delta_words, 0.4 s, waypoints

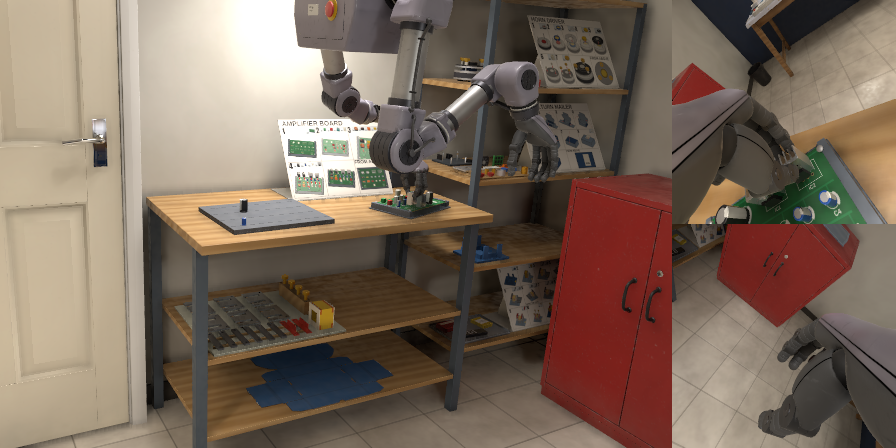R 453 281 1517, -15 98 -15, 85 21 49, 60, tips 15 9 125, 24 84 126, 5 84 125, -14 85 122, -36 84 110. L 280 487 2149, 2 100 -2, -74 3 67, 12, tips 14 -34 124, 22 -62 125, 5 -61 125, -12 -43 56, -28 -40 51. Base. Camera 564, 2 27 96, 100 -6 0

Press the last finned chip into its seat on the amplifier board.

R away 1 tipaway 0 open 1t500500500i500500500m500499500r500501500l500500500 L down 9 tipaway 0 close 12t503474489i499513495m500513494r500500500l500500500 B500500500
